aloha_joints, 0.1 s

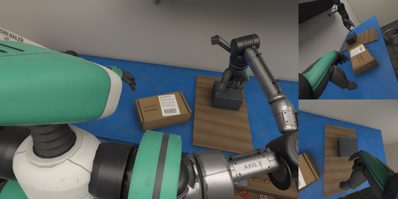R joints 102 74 -78 96 81 -97 57, 498 -394 968, -34 24 -91, 73 -54 -42, 54, tips 15 -1 124, 15 94 125, 6 43 74, -10 40 66, -21 39 59. L joints 54 37 -38 131 64 -76 9, 422 -3 961, 10 -21 -97, -47 85 -23, 80, tips 15 1 125, 21 -94 125, 4 -94 125, -13 -95 122, -27 -95 107. Torso joints 191. Base. Camera -81 -216 1513, 65 13 -74, 20 -98 0
[0.950, 0.643, -0.669, 2.280, 1.110, -1.321, 0.150, 0.84, 0.015, 0.001, 0.125, 0.021, -0.094, 0.125, 0.004, -0.094, 0.125, -0.013, -0.095, 0.122, -0.027, -0.095, 0.107, 1.789, 1.288, -1.364, 1.682, 1.415, -1.693, 1.002, 0.57, 0.015, -0.001, 0.124, 0.015, 0.094, 0.125, 0.006, 0.043, 0.074, -0.010, 0.040, 0.066, -0.021, 0.039, 0.059, 0.191, 0.000, 0.000, 0.000]

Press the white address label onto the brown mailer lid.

done
